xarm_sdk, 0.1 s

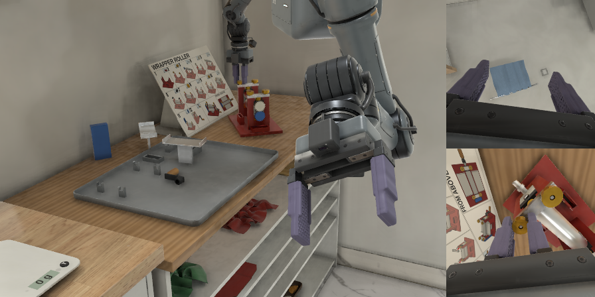R 86 -815 1010, 0 0 -100, -84 54 0, 24. L 161 702 1208, 19 82 -54, -77 47 44, 94. Base. Camera 331 1212 1499, -8 -93 -35, -99 10 -4
right.set_servo_cartesian([86.0, -815.4, 1010.4, -179.8, -0.1, -122.7])
right.set_gripper_position(218)
left.set_servo_cartesian([160.8, 702.4, 1207.9, 140.8, 45.9, -151.8])
left.set_gripper_position(850)
base.move(0.0, 0.0, 0.0)

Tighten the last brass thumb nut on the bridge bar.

right.set_servo_cartesian([88.1, -814.4, 1010.4, -180.2, 0.2, -149.2])
right.set_gripper_position(1)
left.set_servo_cartesian([161.1, 702.5, 1208.0, 140.8, 46.0, -151.8])
base.move(0.1, 0.0, 0.0)
